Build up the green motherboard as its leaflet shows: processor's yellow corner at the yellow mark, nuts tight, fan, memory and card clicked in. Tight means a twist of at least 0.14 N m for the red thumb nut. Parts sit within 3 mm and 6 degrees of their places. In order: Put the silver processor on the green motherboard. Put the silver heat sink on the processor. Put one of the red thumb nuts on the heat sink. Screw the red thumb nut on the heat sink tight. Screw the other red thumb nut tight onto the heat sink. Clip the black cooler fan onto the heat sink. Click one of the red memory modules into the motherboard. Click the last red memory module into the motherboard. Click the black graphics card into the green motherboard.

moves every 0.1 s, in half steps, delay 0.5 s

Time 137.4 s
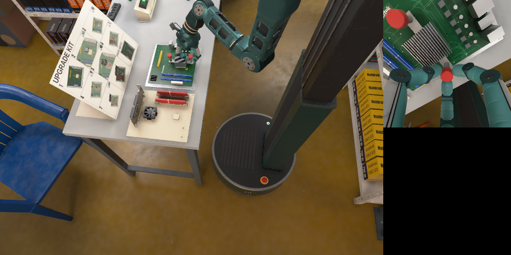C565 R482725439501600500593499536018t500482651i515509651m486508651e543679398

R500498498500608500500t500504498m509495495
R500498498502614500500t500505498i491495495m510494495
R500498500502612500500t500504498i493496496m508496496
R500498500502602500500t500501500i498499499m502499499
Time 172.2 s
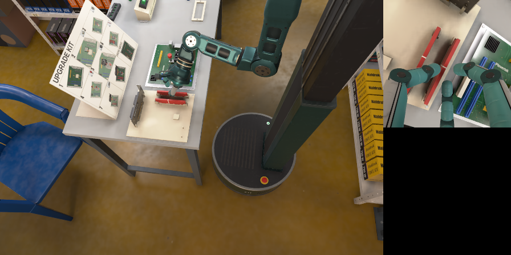C565 R462727400458591506515500599024t500479653i518510653m483510653e550679391

R500524500t500503500i497498500m503498500
R500518500t500505500i495497500m505497500
R500512500t500506500
R500506500t500505500i495497500m505497500
Rt500505500i495497500m505497500
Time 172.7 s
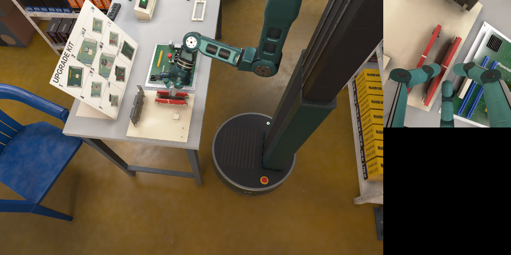C565 R462729400459591506515500599024t500479653i518510653m483510653e551679391

Rt500506497i493496496m507496496
Rt500517490i479488485m521488485
Rt500527482i470482473m530483473
R500500500t500528481i473484476m527484476
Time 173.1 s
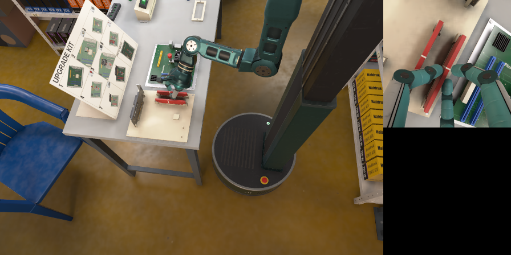C565 R462733400458591506515500599015t500484653i514508653m486508653e551679391

Rt500531478i473484475m528483474
Ri472483475
Ri472483474m528483474
R500498498i473483475m528483475
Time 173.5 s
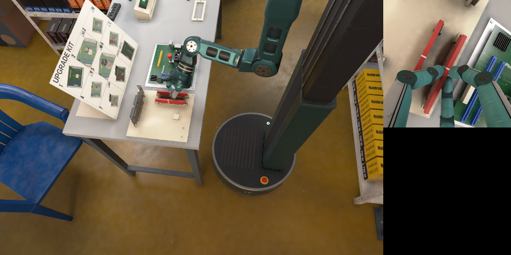C565 R462733400458591506515500599004t500486652i507504650m492504651e551679391

R500490498i473483475m527483475
R500482498i473483475m527482475
R500476498i473482475m527482475
R500474500i473482475m527482474
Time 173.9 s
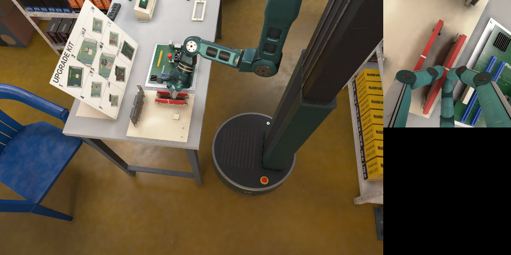C565 R462733400458591506515500599002t500486652i506503649m494504649e551679391

R500480500i474482475m527482475
R500486500i474482475m526482475
Ri474482475m526481475
R500498502t500531478i474482476m526481475
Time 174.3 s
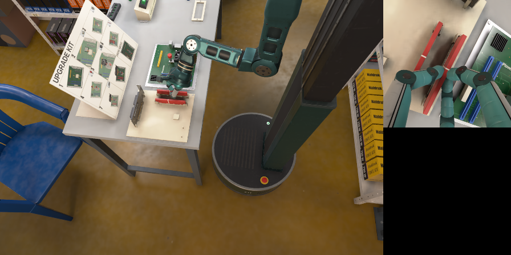C565 R462731400459591506515500599002t500486652i506503649m494503649e551679391

Ri474481476m526481475
Ri475481476m526481475
Ri475481476m525481476
Ri475481476m525481476
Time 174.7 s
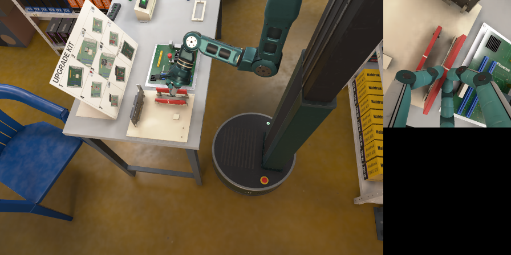C565 R462727400458591506515500599002t500486652i506503649m494503649e551679391

R500496500500500498500t500532477i475481476m525480475
R500484502499500490500i475481476m525480475
R499472510498500482500i476481476m525480476
R500468538494500475500i476481477m525480476
R505472567493500473500i476481477m524480476
R512494582495502491500i476481477m524480476
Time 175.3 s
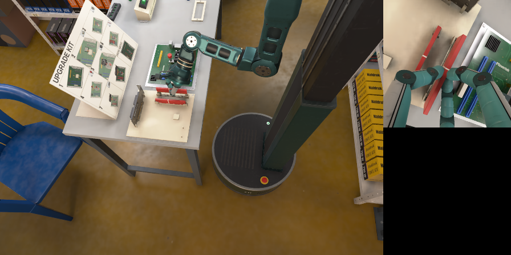C565 R462727400458591506515500599002t500486652i506503649m494503649e551679391

R514518580501502512500i476480477m524480476
R515530554504500522500i476480477m524480476
R509530527504500522500t500532476i477480477m524480476
R505524507502500516500i477480477m524480476
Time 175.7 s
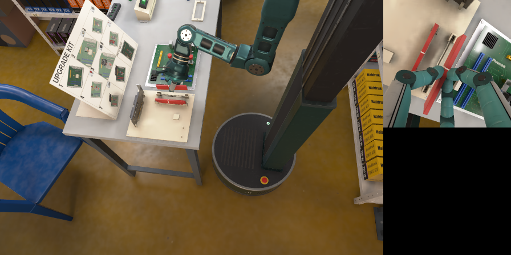C565 R463722403469595504515500599002t500486652i506503649m494503649e543679394

R500516500503502508500i477480478m523480477
R498510500i477480478m523480477
Ri477480478m523479477
Ri478480478m523479477
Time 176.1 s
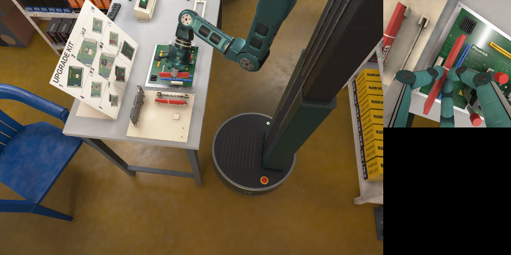C565 R465724419466594503515502599002t500486652i506503649m494503649e541679397

Ri478480478m523479477
Rt500533476i478480479m522479478
R500500500i478480479m522479478
R500502500i478480479m522479478
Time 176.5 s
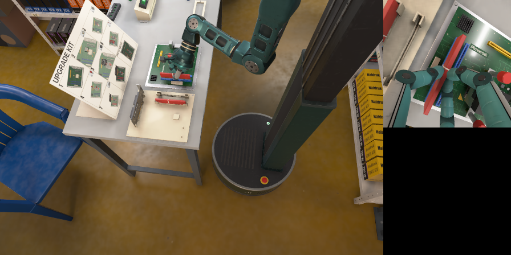C565 R465728419459591505516502599002t500486651i506503649m494503649e545679395

R500508500i479480479m522479478
R500514502502498502500i479480479m522479478
R500514500i479480479m522479478
R502514500t500533475i479480479m521479478
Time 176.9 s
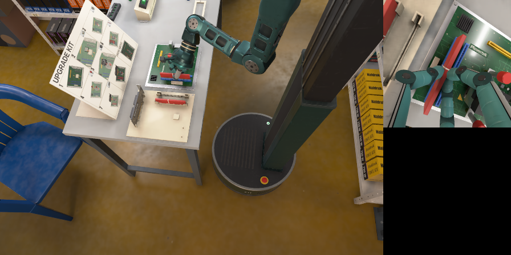C565 R465728420459591505516502599002t500486651i506503649m494503649e545679395

R500514500i479480480m521479479
R500514500i480480480m521479479
R500518498i480479480m521479479
R500520498i480479480m520479479
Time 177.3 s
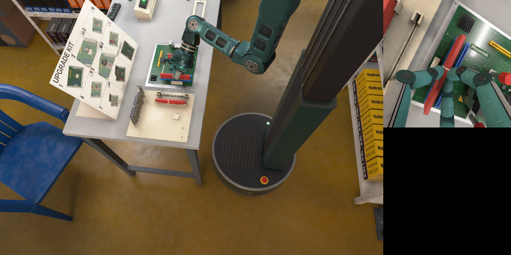C565 R465730420458591505515502599002t500486651i506503649m494503649e545679395

R500522498i480479481m520479480
Rt500530481i470483472m529483473
hold
R500520498
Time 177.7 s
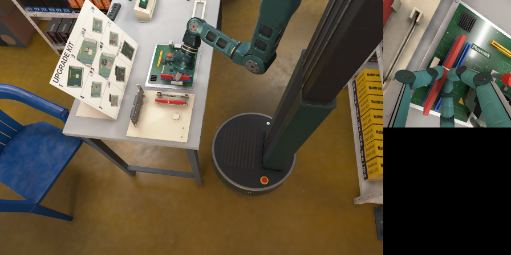C565 R465731420457590505515501599001t500486651i506503649m494503649e545679395

hold
hold
R500512498
R500504498
R500500498
